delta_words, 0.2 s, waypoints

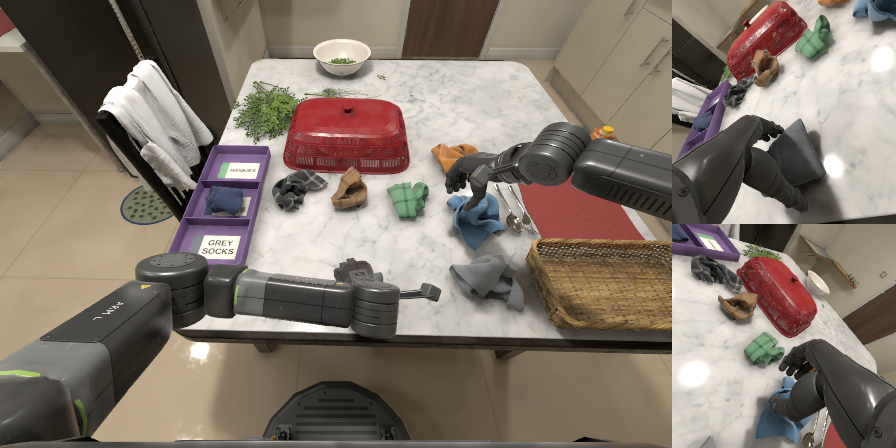R 271 483 435, 0 100 0, -34 0 94, 40, tips 15 20 124, 21 74 125, 4 74 125, -12 75 122, -28 77 109. L 53 619 268, 0 100 0, 17 0 -99, 96, tips 15 12 123, 21 -104 125, 4 -106 126, -13 -106 122, -28 -104 102. Base. Head 0 52. Camera 643, 0 80 60, 100 0 0

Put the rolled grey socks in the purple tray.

R up 1 near 1 tipaway 0 open 1t500500500i500500500m500499500r500499500l500499500 L down 10 tipaway 0t500500501i500499500m500500500r500501500l500500500 B500499500 E499499
